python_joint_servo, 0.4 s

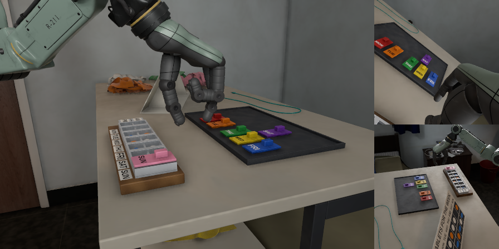R joints 41 16 100 26 -89 -41, 561 -279 105, 1 0 -100, 99 10 1, 19, tips 20 30 149, 20 83 150, 8 52 89, -13 49 80. Torso joints 699. Base. Camera 448 -745 230, 20 94 -29, 98 -22 -3
arm.servo_j([0.714, 0.286, 1.750, 0.459, -1.551, -0.714])
arm.gripper.move(0.019)
arm.move_thumb(0.020, 0.030, 0.149)
arm.move_index(0.020, 0.083, 0.150)
arm.move_middle(0.008, 0.052, 0.089)
arm.move_ring(-0.013, 0.049, 0.080)
torso.move(0.699)
base.move(0.000, 0.000, 0.000)

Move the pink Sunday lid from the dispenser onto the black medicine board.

arm.servo_j([0.845, 0.225, 1.804, 0.511, -1.608, -0.820])
arm.move_thumb(0.020, 0.029, 0.149)
arm.move_middle(0.008, 0.053, 0.089)
arm.move_ring(-0.014, 0.049, 0.080)
